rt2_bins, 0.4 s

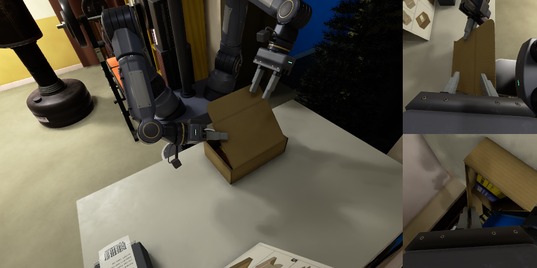R 502 -89 149, 24 91 -35, -70 -8 -71, 6. L 468 67 239, 11 -48 -87, -99 -5 -10, 49. Base. Camera 905 -318 611, -67 26 -69, 44 89 -9

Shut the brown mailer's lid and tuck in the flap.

0 128 128 128 128 128 128 255 127 96 116 149 156 138 141 128 128 128
